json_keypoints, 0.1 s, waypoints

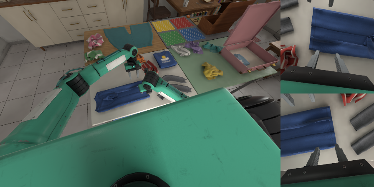R 428 -162 898, 24 0 -97, 0 -100 0, 46. L 577 -117 899, -24 0 -97, 0 100 0, 48. Base. Head -18 62. Camera 117 -21 1498, 44 -14 -88, -30 -95 0
{"right": {"points": [399.0, -161.1, 1014.6, 427.8, -128.3, 898.0, 427.9, -194.7, 898.3]}, "left": {"points": [606.2, -118.0, 1015.9, 577.2, -83.6, 899.6, 577.2, -151.4, 899.3]}, "base": [0.0, 0.0, 0.000], "head": [-0.310, 1.081]}

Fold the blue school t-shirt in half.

{"right": {"points": [395.3, -162.3, 1004.2, 424.0, -129.5, 887.6, 424.2, -195.9, 887.9]}, "left": {"points": [606.0, -132.0, 1005.4, 576.5, -98.1, 889.1, 577.1, -165.9, 888.9]}, "base": [0.4, 0.0, 0.000]}
